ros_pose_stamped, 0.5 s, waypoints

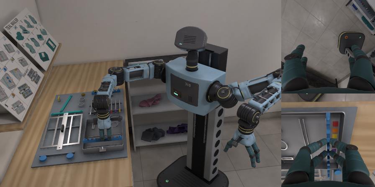R 572 -128 73, 2 -2 -100, 61 79 0, 2, tips 19 -8 130, 19 10 131, -19 10 131, -19 -8 131. L 252 441 111, 0 0 -100, 0 -100 0, 112, tips 19 66 131, 19 -66 131, -19 -66 131, -19 66 131. Base. Camera 1131 837 980, -55 -66 -51, -74 67 -6
right_pose: {position: {x: 0.5716, y: -0.1283, z: 0.0732}, orientation: {x: 0.321, y: 0.947, z: -0.004, w: 0.012}}
right_gripper: {position: 0.0018}
right_thumb: {thumb_x: 0.0186, thumb_y: -0.0083, thumb_z: 0.1301}
right_index: {index_x: 0.0186, index_y: 0.0096, index_z: 0.1306}
right_middle: {middle_x: -0.0186, middle_y: 0.0097, middle_z: 0.1307}
right_ring: {ring_x: -0.0186, ring_y: -0.0083, ring_z: 0.1306}
left_pose: {position: {x: 0.2520, y: 0.4414, z: 0.1105}, orientation: {x: 1.000, y: 0.001, z: -0.001, w: 0.001}}
left_gripper: {position: 0.1117}
left_thumb: {thumb_x: 0.0186, thumb_y: 0.0661, thumb_z: 0.1310}
left_index: {index_x: 0.0186, index_y: -0.0661, index_z: 0.1310}
left_middle: {middle_x: -0.0186, middle_y: -0.0661, middle_z: 0.1310}
left_ring: {ring_x: -0.0186, ring_y: 0.0661, ring_z: 0.1310}
base: {forward: 0.0000, left: 0.0000, turn_left: 0.000}

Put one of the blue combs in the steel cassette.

right_pose: {position: {x: 0.5713, y: -0.1289, z: 0.0560}, orientation: {x: 0.321, y: 0.947, z: -0.004, w: 0.012}}
right_gripper: {position: 0.0000}
right_thumb: {thumb_x: 0.0186, thumb_y: 0.0078, thumb_z: 0.1221}
right_index: {index_x: 0.0186, index_y: -0.0179, index_z: 0.1141}
right_middle: {middle_x: -0.0186, middle_y: -0.0179, middle_z: 0.1138}
right_ring: {ring_x: -0.0186, ring_y: 0.0174, ring_z: 0.1147}
left_pose: {position: {x: 0.2521, y: 0.4415, z: 0.1104}, orientation: {x: 1.000, y: 0.001, z: -0.001, w: 0.001}}
base: {forward: 0.0000, left: -0.0003, turn_left: 0.000}
